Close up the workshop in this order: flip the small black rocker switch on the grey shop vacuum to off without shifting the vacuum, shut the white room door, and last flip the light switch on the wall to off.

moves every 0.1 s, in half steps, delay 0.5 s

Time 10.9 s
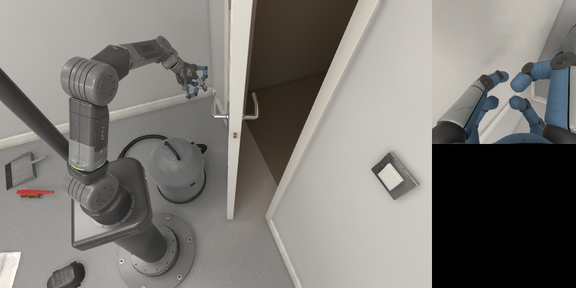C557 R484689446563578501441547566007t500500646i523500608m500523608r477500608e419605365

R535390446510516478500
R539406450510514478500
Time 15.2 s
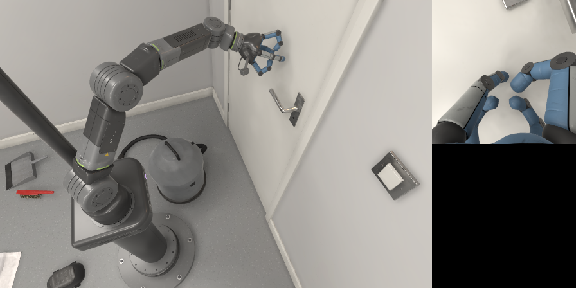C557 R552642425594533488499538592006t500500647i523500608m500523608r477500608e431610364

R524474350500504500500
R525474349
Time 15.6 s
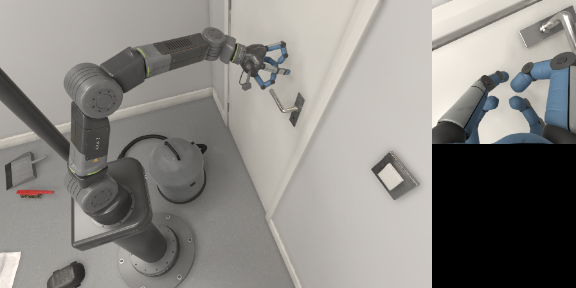C557 R553638403593533487500538593006t500500647i523500608m500523608r477500608e425602352

R529478350502504499500
R531478349500504497500
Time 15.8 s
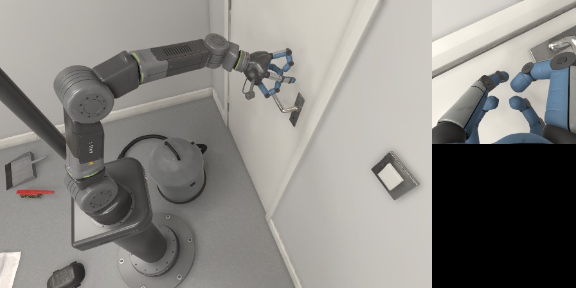C557 R554637394593533486500538593006t500500647i523500608m500523608r477500608e423601349

R531476352502504496500
R532478351502504496500
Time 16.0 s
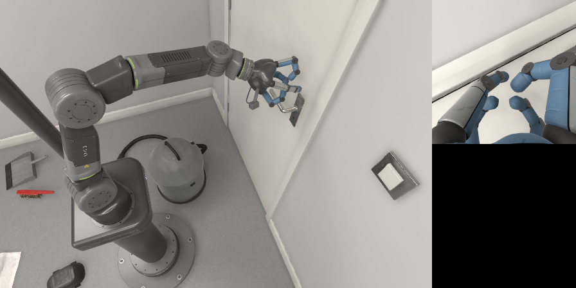C557 R556635382593533485501538593006t500500647i523500608m500523608r477500608e421599344

R532478351502504496500
R532478351500506494500
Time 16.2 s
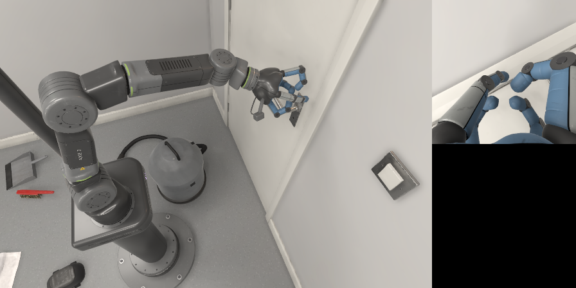C557 R559633368593533484502537593006t500501647i523500608m500523608r477500608e418598339

R532478353502506493500
R530480360501506492500
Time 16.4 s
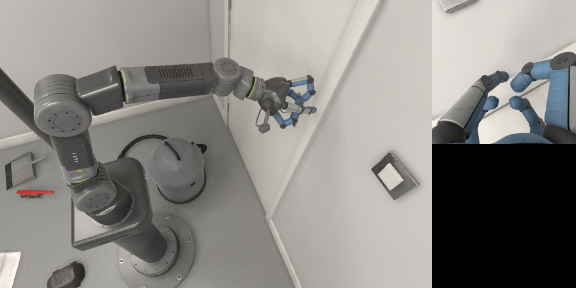C557 R561631359593532484503537593006t500501647i523500608m500523608r477500608e418597338

R526482377501504492500
R518486402502502493500
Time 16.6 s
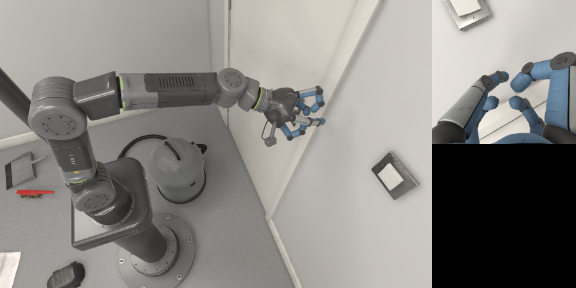C557 R564630348593531483505537593006t500500647i523500608m500523608r477500608e417597336

R513490436502502496500
hold
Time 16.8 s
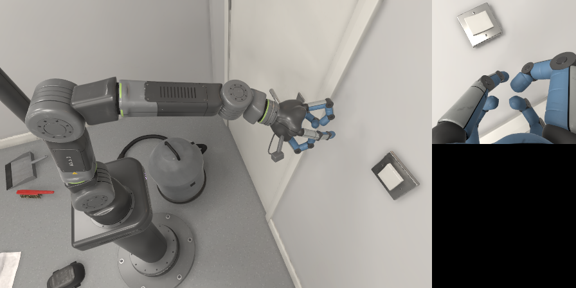C557 R567627333594530481507536593006t500500647i523500608m500523608r477500608e419597334

hold
hold
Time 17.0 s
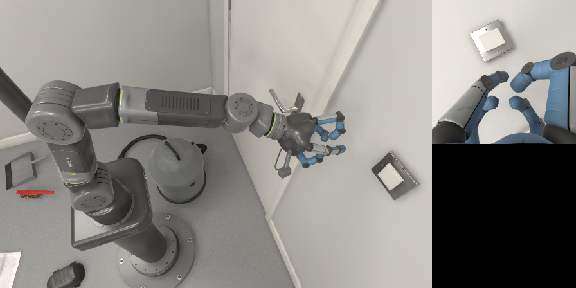C557 R569626325594529480508536593006t500500647i523500608m500523608r477500608e419597333

hold
hold
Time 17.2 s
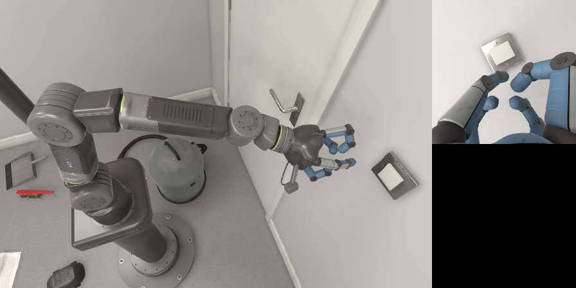C557 R571625315594527480510535593006t500500647i523500608m500523608r477500608e421598332

R519504494
R538508489
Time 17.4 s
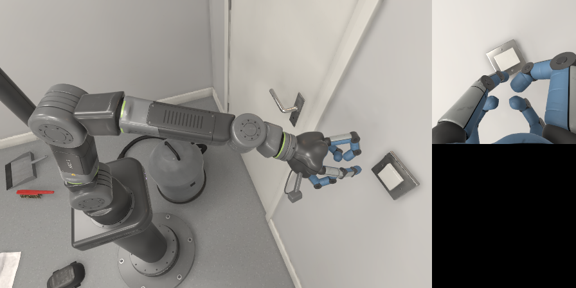C557 R571624312594526480511535593006t500500647i523500608m500523608r477500608e422598331

R558512484
R568512484
R566510488
